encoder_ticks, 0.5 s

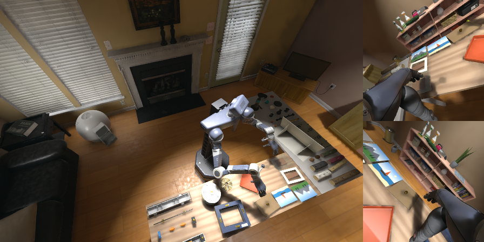R joints 26 61 -44 91 30 -99 29, 577 -164 241, 0 -1 -100, 100 0 0, 96, tips 15 -12 123, 21 106 124, 4 106 125, -13 107 122, -28 104 102. L joints 67 48 -66 125 39 -97 29, 427 253 183, 0 -1 -100, -100 0 0, 96, tips 15 12 123, 21 -106 124, 4 -106 125, -13 -107 122, -28 -104 102. Torso joints 561. Base. Camera 482 -824 1587, -51 33 -79, 58 81 -3
2348,2746,1542,3088,2393,927,2381,96,15,-12,123,21,106,124,4,106,125,-13,107,122,-28,104,102,2812,2593,1292,3466,2489,940,2378,96,15,12,123,21,-106,124,4,-106,125,-13,-107,122,-28,-104,102,561,0,0,2048

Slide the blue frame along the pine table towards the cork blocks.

2349,2745,1543,3103,2393,916,2387,96,15,-12,123,21,106,124,4,106,125,-13,107,122,-28,104,102,2823,2590,1292,3479,2493,936,2375,96,15,12,123,21,-106,124,4,-106,125,-13,-107,122,-28,-104,102,561,40,-23,1985
